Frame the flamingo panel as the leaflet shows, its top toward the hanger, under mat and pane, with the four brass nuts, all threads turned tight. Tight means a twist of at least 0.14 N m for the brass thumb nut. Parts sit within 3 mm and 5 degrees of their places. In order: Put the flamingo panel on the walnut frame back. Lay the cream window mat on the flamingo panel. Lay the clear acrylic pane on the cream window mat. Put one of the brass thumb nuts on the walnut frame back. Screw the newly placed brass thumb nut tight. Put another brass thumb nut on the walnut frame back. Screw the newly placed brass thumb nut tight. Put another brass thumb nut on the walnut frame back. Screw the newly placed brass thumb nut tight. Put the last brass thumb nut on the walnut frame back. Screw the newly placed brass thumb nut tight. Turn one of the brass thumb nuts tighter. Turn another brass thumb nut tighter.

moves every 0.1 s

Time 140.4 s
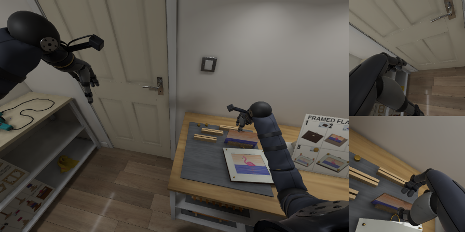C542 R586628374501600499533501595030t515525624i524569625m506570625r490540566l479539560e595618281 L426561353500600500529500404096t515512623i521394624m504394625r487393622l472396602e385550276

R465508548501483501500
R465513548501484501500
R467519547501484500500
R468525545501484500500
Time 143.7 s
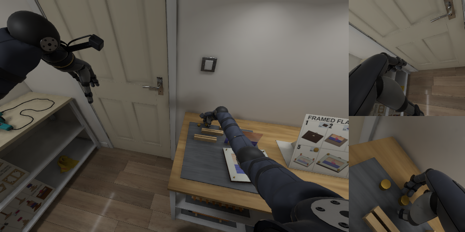C542 R558665414500600500485500599028t515526624i524568625m506569626r490540566l479539560e569607312 L426561353500600500529500404096t515512623i521394624m504394625r487393622l472396602e386550276

Ri500495500m500494500
Rt500504500i500495500m500494500
Rt500504500i500495500m500494500
Rt500501500i500494500m500494500
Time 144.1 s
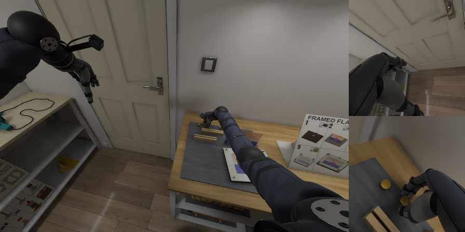C542 R558665414500600500485500599017t515530625i524562626m506562626r490540566l479539560e569607312 L426561353500600500529500404096t515512623i521394624m504394625r487393622l472396602e385550276

R500500500t500504499i500498499m500498499
Rt501511497i499496498m500496497r500500498l500501498
Rt502518494i499495497m500494496r500500497l501500497
Rt502518494i498493497l501500497
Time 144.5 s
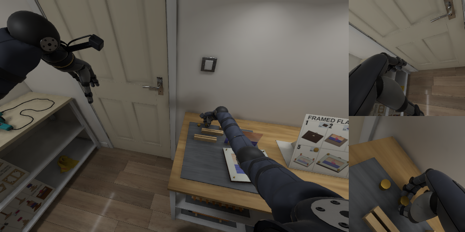C542 R558665414500600500485500599014t515531624i524561625m507560625r490540564l479539558e569607312 L426561353500600500529500404096t515512623i521394624m504394625r487393622l472396602e385550276

Ri498491498m499492497r500500497l501500497
Rr500500497
Ri499490497l500500498
Rr500500497l500500498
